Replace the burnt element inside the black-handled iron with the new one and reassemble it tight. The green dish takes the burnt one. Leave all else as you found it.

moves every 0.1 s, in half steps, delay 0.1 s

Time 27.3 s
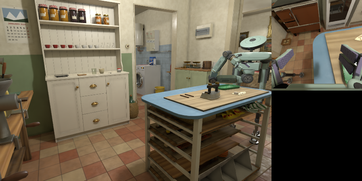C512 R774533648542560432411515458120e737572738

hold
R500496500
R500488500e500488500
R500476500e500476500
R500466500e500466500
R500458500e500458500
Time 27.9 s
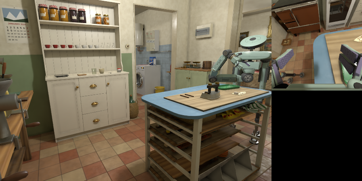C512 R774528648542560432411515458120e737567738

R500450500e500450500
R500452500e500454500
R500456500e500456500
R500456500e500456500
R500454500e500456500
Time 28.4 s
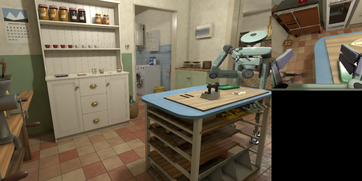C512 R774516648542560432411515458120e737556737

R500458500e500458500
R500460500e500460500
R500460500e500460500
R500458500e500458500
R500460500e500460500
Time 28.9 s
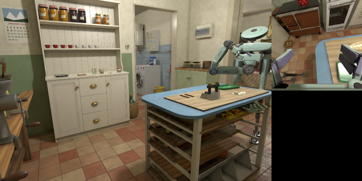C512 R774503648542560432411515458120e737542737

R500464500e500464500
R500466500e500466500
R500466500e500466500
R500470500e501470501
R500468500e501468501
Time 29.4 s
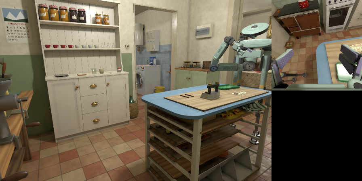C512 R774494648542560432411515458120e737534737

R500470500e501470501
R500478500e502476504
R500490500e500490500
hold
hold
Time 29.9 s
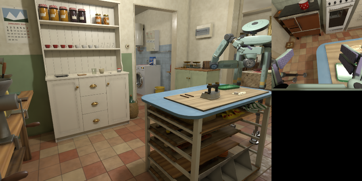C512 R774489648542560432411515458120e737528738

hold
R492510491506510503500
R485522481512520505500
R477534472516530506500
R468544464517540508500
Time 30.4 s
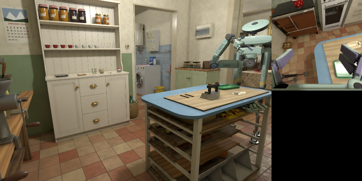C512 R771493644531566432405516472120e738524740

R464548460516548509500
R464548460515550511500
R464546460511550512500
R465546458506550511500
R465548458501552511500
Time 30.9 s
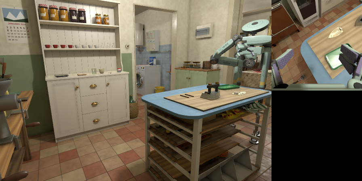C512 R761507632494576435402508518120e741509744

R465546458496552513500
R465546458494550513500
R468544461491546513500
R474536469489538512500
R482522478489526509500
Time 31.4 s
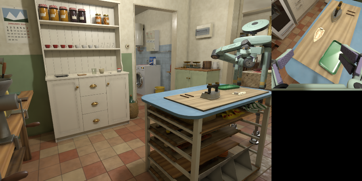C512 R752519622458569442419500559120e743495739

R491510489493514505500
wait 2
R500500500
hold
B500501499
B500503498
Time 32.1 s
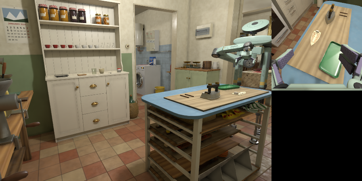C512 R751520620453567443423500564120e743493737

B501505497
B501507496
B502510495
B502512493
B502513492
